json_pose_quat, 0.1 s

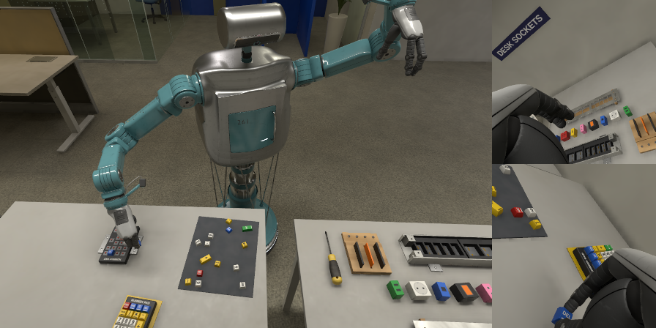R 405 -505 72, 0 0 -100, 100 4 0, 2, tips 15 36 124, 16 61 125, 7 45 62. L 396 320 530, 0 0 -100, -100 0 0, 96, tips 15 12 123, 21 -106 124, 4 -106 125. Base. Camera 939 -332 819, -69 26 -68, 35 94 0
{"right": {"position": [0.405, -0.505, 0.072], "rotation": [0.001, 0.693, 0.721, 0.002], "gripper": 0.002, "thumb": [0.015, 0.036, 0.124], "index": [0.016, 0.061, 0.125], "middle": [0.007, 0.045, 0.062]}, "left": {"position": [0.396, 0.320, 0.530], "rotation": [0.002, 0.708, -0.707, 0.000], "gripper": 0.096, "thumb": [0.015, 0.012, 0.123], "index": [0.021, -0.106, 0.124], "middle": [0.004, -0.106, 0.125]}, "base": [0.000, 0.000, 0.000]}

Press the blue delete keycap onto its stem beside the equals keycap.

{"right": {"position": [0.391, -0.563, 0.068], "rotation": [0.000, 0.773, 0.635, -0.003], "gripper": 0.000, "thumb": [0.016, 0.047, 0.120], "index": [0.018, 0.049, 0.122]}, "left": {"position": [0.397, 0.320, 0.530]}}
